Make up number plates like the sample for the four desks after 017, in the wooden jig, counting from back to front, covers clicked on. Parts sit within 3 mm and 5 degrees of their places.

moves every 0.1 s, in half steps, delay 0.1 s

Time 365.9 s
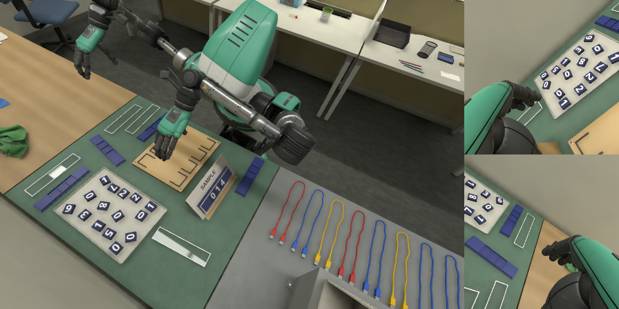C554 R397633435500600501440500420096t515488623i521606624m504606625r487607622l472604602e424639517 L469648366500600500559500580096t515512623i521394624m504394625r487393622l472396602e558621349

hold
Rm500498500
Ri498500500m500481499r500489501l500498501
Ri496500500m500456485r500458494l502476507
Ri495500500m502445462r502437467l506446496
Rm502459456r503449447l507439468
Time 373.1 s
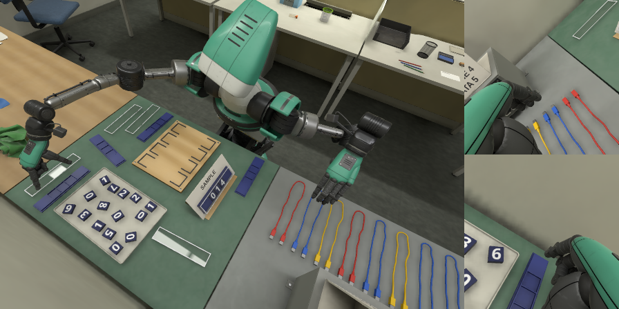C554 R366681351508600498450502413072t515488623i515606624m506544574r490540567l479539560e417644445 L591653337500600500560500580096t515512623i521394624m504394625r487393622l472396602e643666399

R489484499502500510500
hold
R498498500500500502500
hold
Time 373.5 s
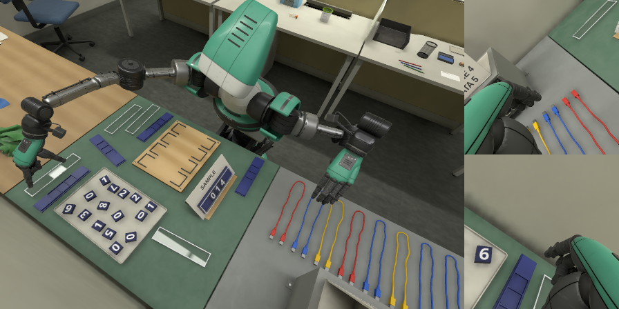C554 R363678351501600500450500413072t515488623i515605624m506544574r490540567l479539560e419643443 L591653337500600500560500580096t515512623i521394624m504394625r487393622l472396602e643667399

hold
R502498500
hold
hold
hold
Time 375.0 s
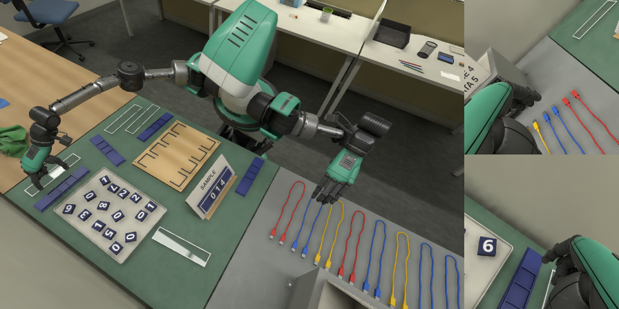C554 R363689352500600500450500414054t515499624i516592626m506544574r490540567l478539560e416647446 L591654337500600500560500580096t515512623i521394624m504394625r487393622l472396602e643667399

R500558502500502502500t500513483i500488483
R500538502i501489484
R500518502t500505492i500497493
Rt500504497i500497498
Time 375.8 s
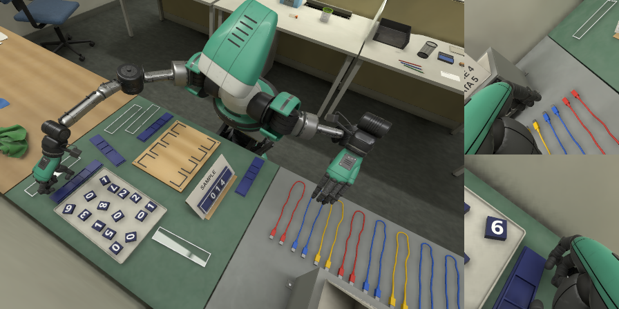C554 R363702352500600501449500414025t516519607i516574607m506544574r490540565l478539559e415651447 L591654337500600500560500580096t515512623i521394624m504394625r487393622l472396602e643667399

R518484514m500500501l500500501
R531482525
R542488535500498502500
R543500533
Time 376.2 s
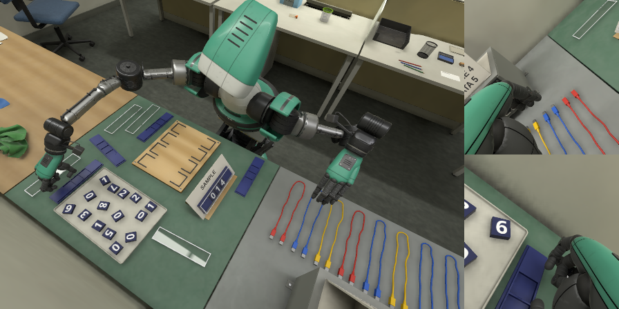C554 R366700354499600501449500414026t516518606i516575607m506544574r490540566l479539560e413649452 L591654337500600500560500580096t515512623i521394624m504394625r487393622l472396602e643667399

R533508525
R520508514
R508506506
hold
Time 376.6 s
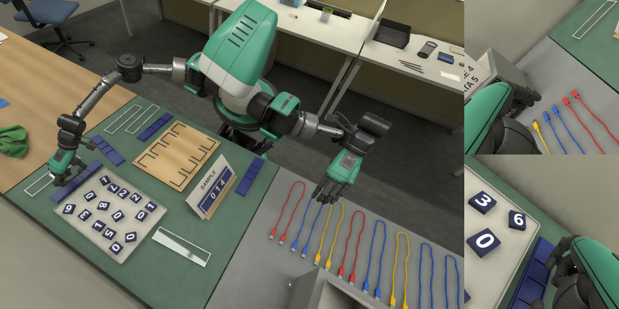C554 R373701359498600501450500414026t516518606i516575607m506544574r490540566l478539560e411648461 L591654337500600500560500580096t515512623i521394624m504394625r487393622l472396602e643667399

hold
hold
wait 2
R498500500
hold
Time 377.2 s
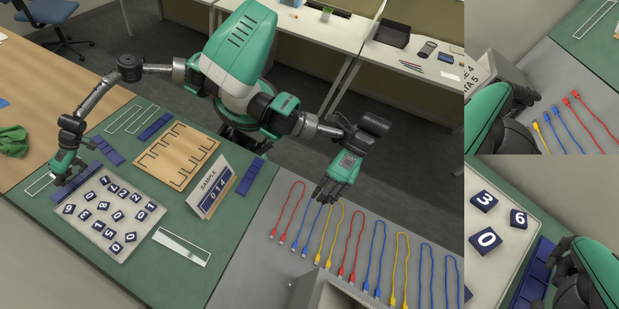C554 R373702360499600501450500413026t516518606i516575607m506544574r490540566l478539560e411648461 L591654337500600500560500580096t515512623i521394624m504394625r487393622l472396602e643667399

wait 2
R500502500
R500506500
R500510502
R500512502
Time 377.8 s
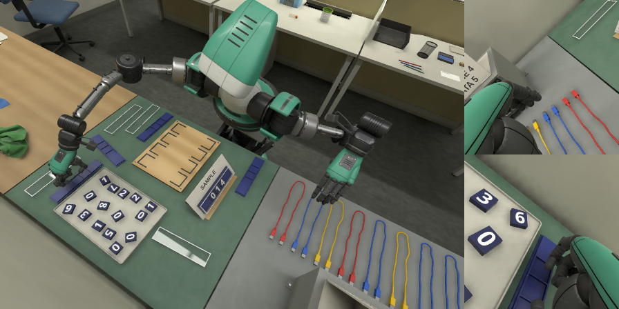C554 R373702360499600501450500413026t516518606i516575607m506544574r490540566l478539560e411648461 L591654337500600500560500580096t515512623i521394624m504394625r487393622l472396602e643667399

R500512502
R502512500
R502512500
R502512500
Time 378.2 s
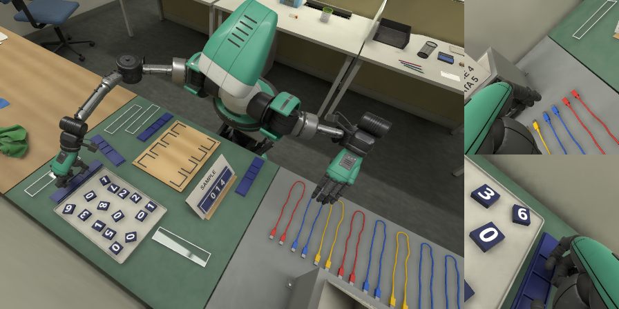C554 R373705360499600501450500413026t516518606i516575607m506544574r490540566l478539560e411649461 L591654337500600500560500580096t515512623i521394624m504394625r487393622l472396602e643667399

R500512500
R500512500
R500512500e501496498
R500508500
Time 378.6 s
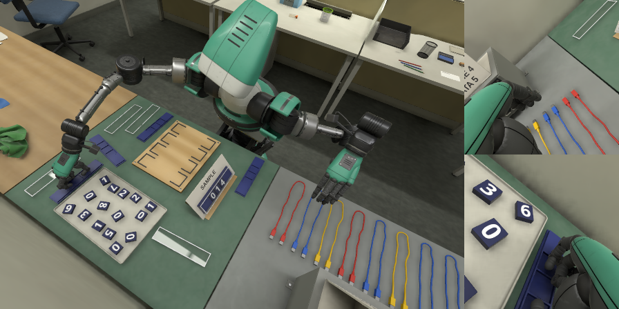C554 R373708360499600501450500413026t516518606i516575607m506544574r490540566l478539560e411650461 L591654337500600500560500580096t515512623i521394624m504394625r487393622l472396602e643667399

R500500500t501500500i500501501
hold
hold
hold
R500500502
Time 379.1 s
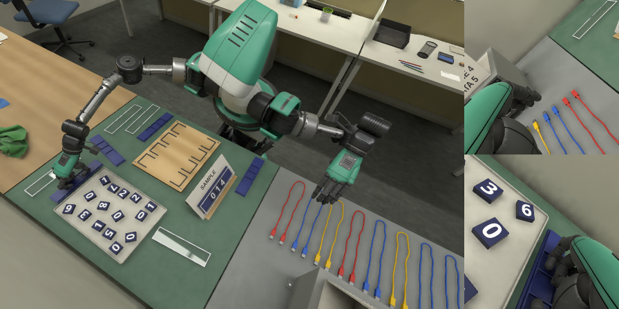C554 R373708360499600501450500413026t516518606i516575607m506544574r490540566l478539560e411649461 L591654337500600500560500580096t515512623i521394624m504394625r487393622l472396602e643666399

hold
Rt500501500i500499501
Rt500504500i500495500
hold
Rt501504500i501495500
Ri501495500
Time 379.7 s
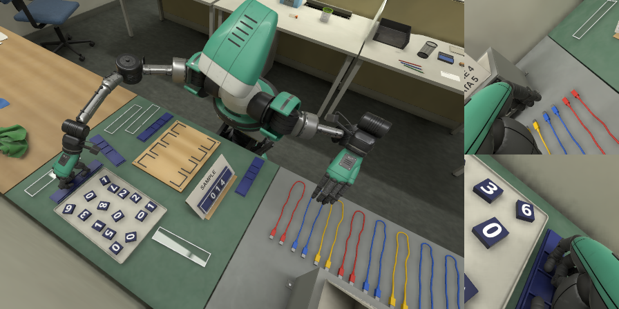C554 R373708360499600501450500413021t516521606i517571607m506544574r490540566l478539560e411649461 L591654337500600500560500580096t515512623i521394624m504394625r487393622l472396602e643666399

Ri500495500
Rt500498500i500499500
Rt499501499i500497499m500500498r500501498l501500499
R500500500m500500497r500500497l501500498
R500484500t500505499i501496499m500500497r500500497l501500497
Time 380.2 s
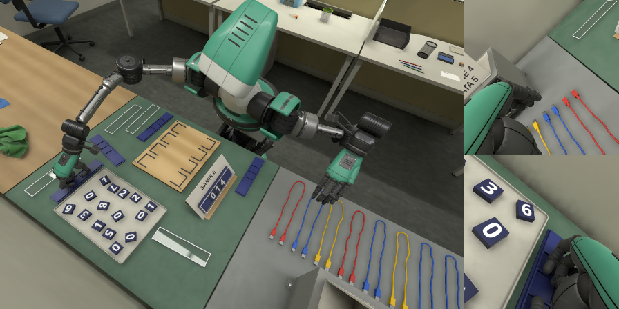C554 R373708360499600501450500413020t517521606i517568607m506544573r490540565l479539559e411649461 L591654337500600500560500580096t515512623i521394624m504394625r487393622l472396602e643666399

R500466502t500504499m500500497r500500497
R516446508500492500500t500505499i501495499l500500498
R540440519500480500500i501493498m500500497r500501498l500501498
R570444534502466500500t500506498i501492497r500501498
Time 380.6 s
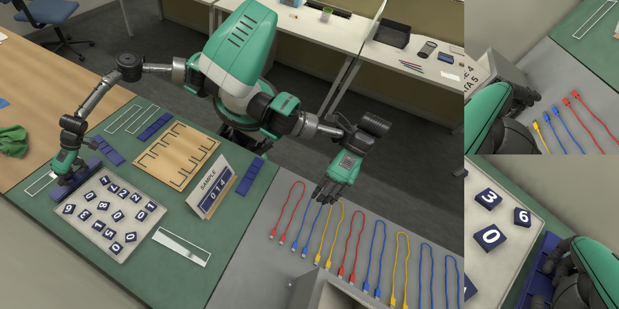C554 R375701361499600501453500412019t517523607i517569608m506544570r490540562l479540556e411648462 L591654337500600500560500580096t515512623i521394624m504394625r487393622l472396602e643667399

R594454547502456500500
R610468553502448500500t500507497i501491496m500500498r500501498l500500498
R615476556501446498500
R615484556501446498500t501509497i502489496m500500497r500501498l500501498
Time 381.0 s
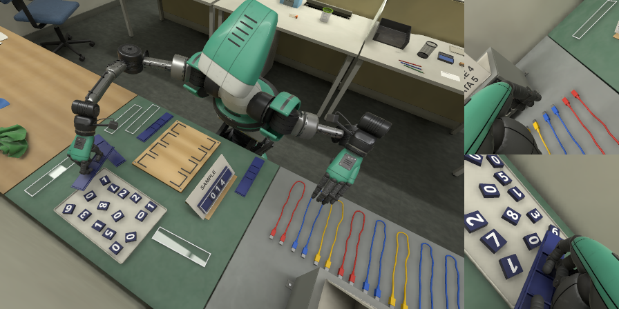C554 R394693370498600502481501402019t517523607i517569608m506544567r490541560l479540554e410647475 L591653337500600500560500580096t515512623i521394624m504394625r487393622l472396602e643666399

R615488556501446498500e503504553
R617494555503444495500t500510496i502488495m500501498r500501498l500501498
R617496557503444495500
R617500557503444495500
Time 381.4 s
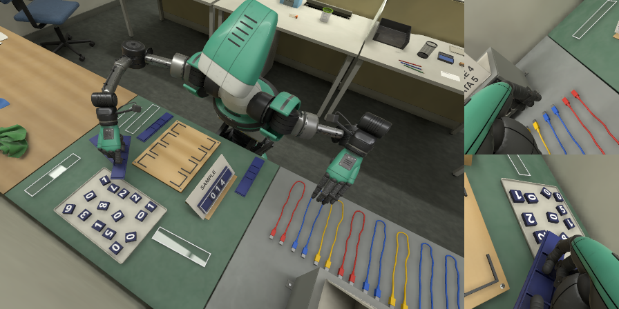C554 R417691381499600502519502402019t517523607i517568609m506544564r490542558l478542552e410648486 L591653337500600500560500580096t515512623i521394624m504394625r487393622l472396602e643666399

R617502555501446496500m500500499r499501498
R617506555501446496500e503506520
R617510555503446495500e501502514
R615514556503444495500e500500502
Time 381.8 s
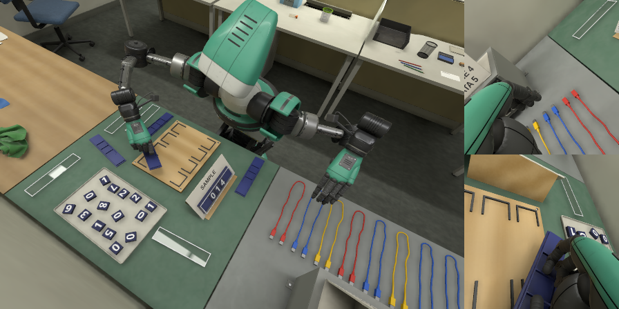C554 R440692392499600502553502415019t517523607i517568609m506545563r490543556l478542551e411650492 L591654337500600500560500580096t515512623i521394624m504394625r487393622l472396602e643667399

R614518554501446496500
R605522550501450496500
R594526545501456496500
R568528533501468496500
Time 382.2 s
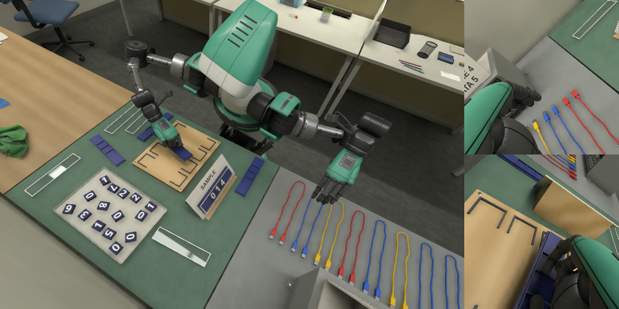C554 R461696402500600503579502439019t517523607i517568609m506545563r490543556l478542551e411651492 L591653337500600500560500580096t515512623i521394624m504394625r487393622l472396602e643667399

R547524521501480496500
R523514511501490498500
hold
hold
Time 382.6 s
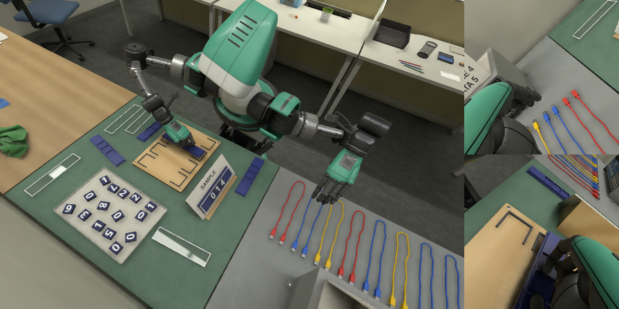C554 R469700406501600504587501450019t517523607i517568609m506545563r490543556l478542551e410652489 L591654337500600500560500580096t515512623i521394624m504394625r487393622l472396602e643667399

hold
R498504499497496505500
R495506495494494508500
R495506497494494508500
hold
